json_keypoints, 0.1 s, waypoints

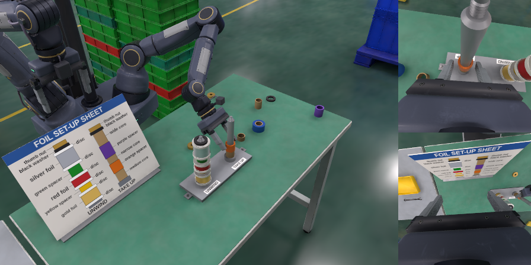R 372 -246 1215, 0 0 -100, 0 100 0, 110. L 576 180 886, 71 3 -71, 5 -100 0, 53. Base. Camera 1154 -540 1699, -55 54 -64, 73 68 -4
{"right": {"points": [372.0, -245.8, 1334.5, 371.7, -310.7, 1214.5, 372.1, -180.7, 1214.6]}, "left": {"points": [491.7, 176.0, 971.4, 578.0, 143.5, 886.4, 574.6, 216.0, 886.3]}, "base": [0.0, 0.0, 0.000]}

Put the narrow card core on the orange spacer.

{"right": {"points": [371.5, -246.0, 1334.6, 371.4, -310.9, 1214.5, 371.7, -180.9, 1214.7]}, "left": {"points": [462.2, 189.8, 973.4, 549.0, 160.4, 888.9, 545.1, 227.8, 888.5]}, "base": [0.5, -0.3, 0.000]}
